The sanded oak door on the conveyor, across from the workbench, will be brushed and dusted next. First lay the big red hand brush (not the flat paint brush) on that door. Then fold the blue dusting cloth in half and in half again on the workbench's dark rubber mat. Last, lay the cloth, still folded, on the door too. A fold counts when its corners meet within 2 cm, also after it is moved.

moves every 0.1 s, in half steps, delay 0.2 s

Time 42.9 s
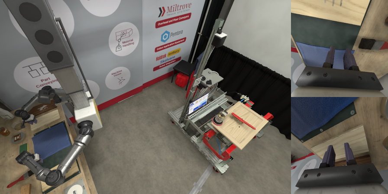C549 R205825435509599505406510468029e228782510 L266826340510599506416511447027e336784303

R489542432502470495500 L439546525
R490544434500478496500 L445544520
R491554436499488498500 L451550518500500500500
R492556438 L455546518
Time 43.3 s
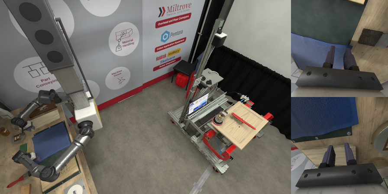C549 R203833421513599509417516446029e227785492 L252835346513599510420517442027e321788310

R491550447 L465538514
R493538459 L474528510
R496522477 L487516506
hold
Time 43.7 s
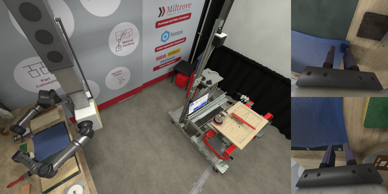C549 R201844408514599510420517442029e229791477 L242845349514599510420517442027e312793317

hold
hold
R499514498 L500512491
R498526496 L501524482
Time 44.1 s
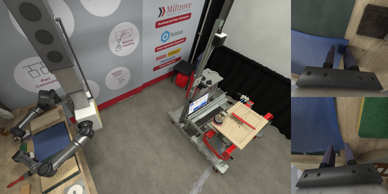C549 R201847405514599510420517442029e230793473 L241847350514599510420517442027e311794318

R501530497 L502530486
R501522497 L501524493501502502500
R500512500 L499514498
L500504500500500500500
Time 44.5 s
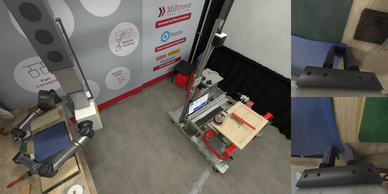C549 R200851404513599510420517442029e231795472 L241851348514599510420517442027e312796318

R498502501
hold
R500502500500502500494 L500502500500500500496
R503502503 L501502502
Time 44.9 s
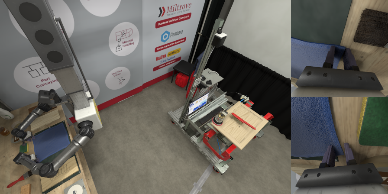C549 R200853404513599510420517442029e231796472 L241853348513599510420517442027e312797318

R504502505502502499488 L504502505501500497490
R507502506503500497500 L507502506
R507502506503500497483 L510502507503500497490
R506502504503500497500 L506502504503500497490
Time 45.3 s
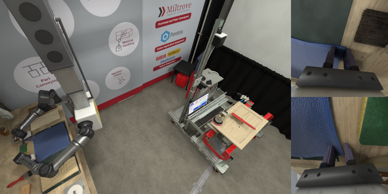C549 R201853405514598510420518443023e231796472 L241853348514598510420518443023e312797318

R503502503503500497494 L506502504502500495492
R506502504504500494494 L503502503504500494495
R504502505506500493500 L506502504506500493495
hold
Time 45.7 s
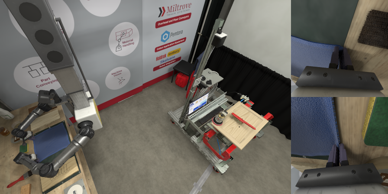C549 R202852406518598512420521443005e231796472 L243852349517598512421521443006e312797318

R506500504 L503498503
R513480509497500503500 L512478508497500503500
R523454516493500510490e483468554 L522454514493500510500e520470480
R530428524488500517500 L532428523488500517500e529456472
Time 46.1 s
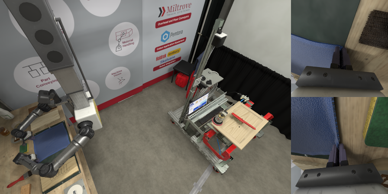C549 R203852406520597514421525444005e231796471 L243852349520597514421524443005e312798318

R538416527484500523500 L537418527483500521500e533450470
R544420530481500526500 L543422531481500526500
R546434530479500527500 L547434531482500528500
R538448525482500523500 L540450526485500524500
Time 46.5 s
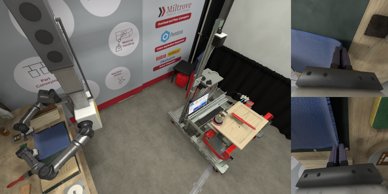C549 R209839410508599507419511442004e228788486 L249839354509599506419511442005e317790313

R528462518488500517500 L526464519488500517490
R513480509493500510500 L511482510493500508500
L503492503
R500500500
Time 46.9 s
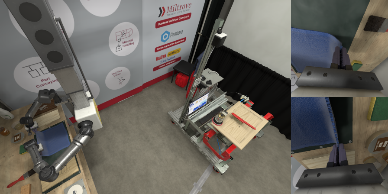C549 R217827416491599494419489442004e227783500 L258827360491599494419489442005e323784309

hold
hold
hold
B496499500
B483497500
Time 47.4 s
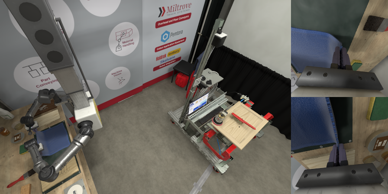C549 R217827416490599493419488442004e227783501 L258827360491599493419488442004e323783309

B468495500
B455493500
B452492500
B457493500
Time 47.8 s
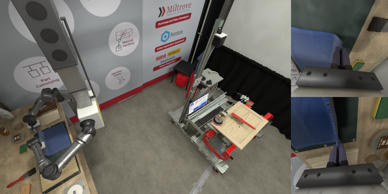C549 R224827421490599493419488442004e232783504 L265827364491599493419488442004e329783312

L495498498499500503500 B471496500
B488498500
hold
hold
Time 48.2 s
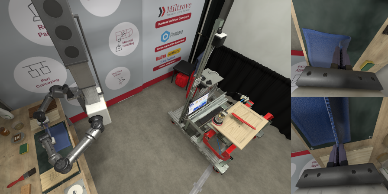C549 R239827431491599493419488442004e247783514 L280827374490599493419488442004e344783322

hold
hold
hold
hold
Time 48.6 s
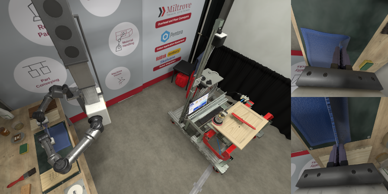C549 R238827430491599493419488442004e247783514 L278827373490599493419488442004e344783322

hold
hold
hold
hold
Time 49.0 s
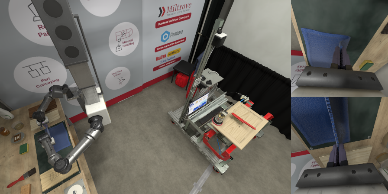C549 R238827430490599493419488442004e247783514 L278827373490599493419488442004e344783322

hold
hold
R512504508496500506500 L512504508496500506500
R525506517491500513500 L524508520491500513500
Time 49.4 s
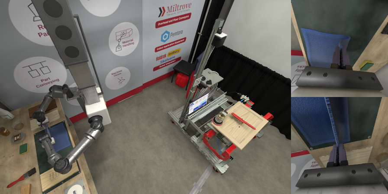C549 R238827430490599493419488442004e247783515 L278827373490599493419488442004e344783322

R541512528485500520500 L540512530485500520500
R548516533481500526500 L548514538481500526500
R551518534480500529500 L550518537480500529500
R547522531481498526500 L547522536481500526500
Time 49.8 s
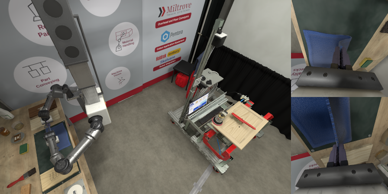C549 R244829434479597486421475444004e248784521 L284829378479597485422474444004e345784322

R541532528485498520500 L541532532487500519500
R536542526491500513500 L535544528492500510500
R531554521 L529554520495500504500
R524560515 L523560516
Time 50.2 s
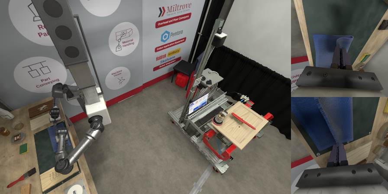C549 R253834440464589474428455448004e250789531 L293834385464589474427455448004e344788322

R518556511 L519556513e496532506
R516544510500500500540 L516544510500500500540
R510524507 L510524507
R503508503 L504508505
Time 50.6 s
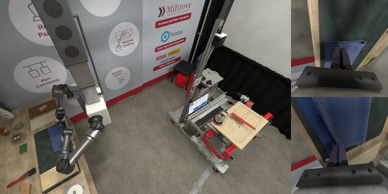C549 R258846444463589473428454448004e251796534 L298846389463589473428454448004e342796324

R503498501 L502496504
R503494503 L503494503
R507492506 L506494504
R508492507 L509492505
